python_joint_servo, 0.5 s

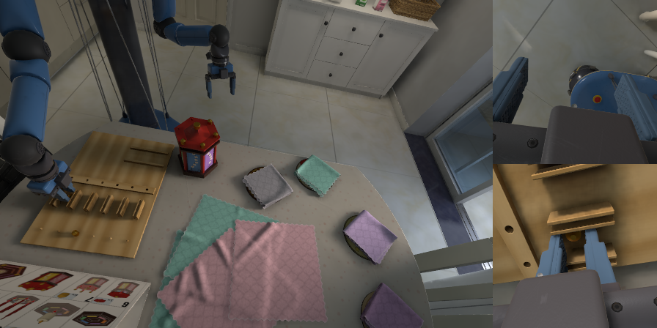R joints 6 37 48 0 -85 -66, 635 -269 35, -1 0 -100, 87 -49 -1, 23. L joints 29 -14 126 7 -99 -27, 365 340 106, 26 0 -97, 0 -100 0, 94. Torso joints 680. Base. Camera 1136 13 768, -48 35 -81, 40 91 15
right.servo_j([0.097, 0.642, 0.833, 0.001, -1.483, -1.150])
right.gripper.move(0.023)
left.servo_j([0.500, -0.236, 2.206, 0.125, -1.735, -0.468])
left.gripper.move(0.094)
torso.move(0.680)
base.move(0.000, 0.000, 0.000)

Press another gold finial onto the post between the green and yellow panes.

right.servo_j([0.097, 0.651, 0.778, 0.001, -1.434, -1.150])
